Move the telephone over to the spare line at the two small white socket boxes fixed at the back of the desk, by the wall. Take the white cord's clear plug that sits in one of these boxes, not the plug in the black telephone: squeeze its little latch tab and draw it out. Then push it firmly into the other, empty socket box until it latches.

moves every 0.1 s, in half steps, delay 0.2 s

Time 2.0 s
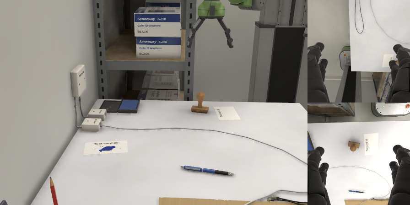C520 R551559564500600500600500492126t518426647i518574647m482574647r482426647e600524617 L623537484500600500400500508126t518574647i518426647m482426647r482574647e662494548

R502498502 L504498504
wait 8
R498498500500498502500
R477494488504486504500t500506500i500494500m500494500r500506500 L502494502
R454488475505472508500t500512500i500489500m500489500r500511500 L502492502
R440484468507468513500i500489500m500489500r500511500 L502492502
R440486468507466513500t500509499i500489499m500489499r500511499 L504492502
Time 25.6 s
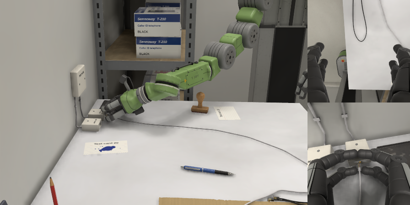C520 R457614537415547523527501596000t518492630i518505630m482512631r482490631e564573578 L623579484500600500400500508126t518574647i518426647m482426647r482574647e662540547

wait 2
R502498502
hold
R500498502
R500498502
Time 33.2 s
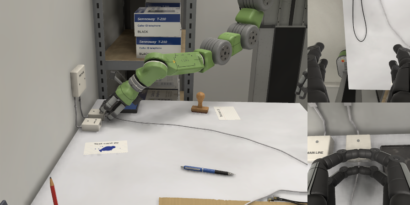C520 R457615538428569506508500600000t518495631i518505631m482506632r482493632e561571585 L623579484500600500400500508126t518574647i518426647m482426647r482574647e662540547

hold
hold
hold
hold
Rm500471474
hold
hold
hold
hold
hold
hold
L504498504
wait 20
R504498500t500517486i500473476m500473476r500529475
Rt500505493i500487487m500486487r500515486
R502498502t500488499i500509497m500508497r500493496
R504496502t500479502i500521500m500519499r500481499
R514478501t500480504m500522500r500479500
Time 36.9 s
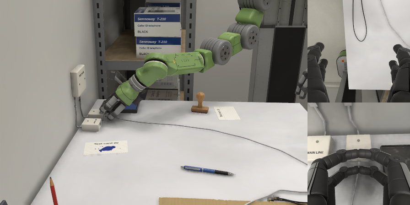C520 R457615538428569506508500600000t518494630i518504630m482507631r482493632e561571585 L623579484500600500400500508126t518574647i518426647m482426647r482574647e662540547

R526458500i500516502m500517501
R538448499500500498500m500507500r500493500
R542446499500500496500t500499500m500501500r500499500
R542444499500500494500t500500499
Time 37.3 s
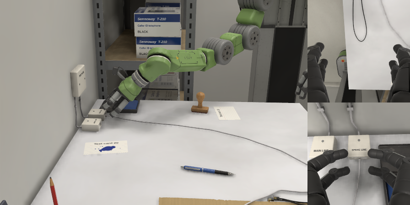C520 R461610537428569505508500600034t518474632i518524631m482527630r482474631e563571585 L623579484500600500400500508126t518574647i518426647m482426647r482574647e662540547

R544444499501500492500t500501498
R544446499501500492500
R540448499498500494500
R526466500
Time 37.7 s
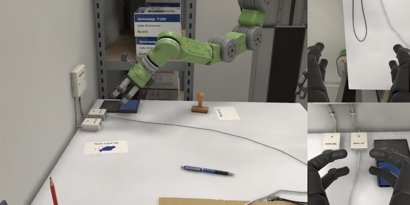C520 R470599537431572505507500600036t518474631i518526631m482527630r482474631e567569586 L623579484500600500400500508126t518574647i518426647m482426647r482574647e662540547

hold
R502498502
hold
hold
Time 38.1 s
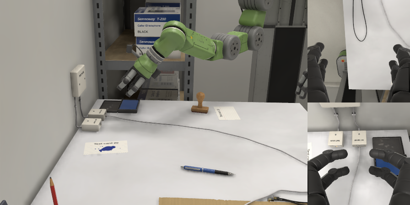C520 R474593536433574504507501600036t518474631i518526631m482527630r482474631e569567587 L623579484500600500400500508126t518574647i518426647m482426647r482574647e662540547

hold
hold
hold
hold
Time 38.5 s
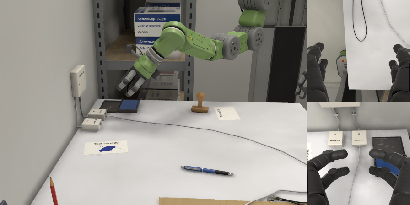C520 R474593536433574504507500600036t518474631i518526631m482527630r482474631e569566586 L623579484500600500400500508126t518574647i518426647m482426647r482574647e662540547

hold
hold
hold
hold
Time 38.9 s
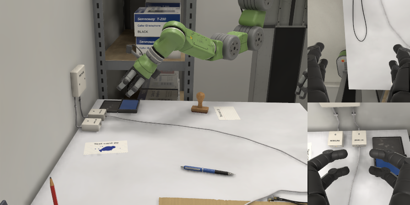C520 R474593536433574504507500600036t518474631i518526631m482527630r482474631e569566586 L623579484500600500400500508126t518574647i518426647m482426647r482574647e662540547

done
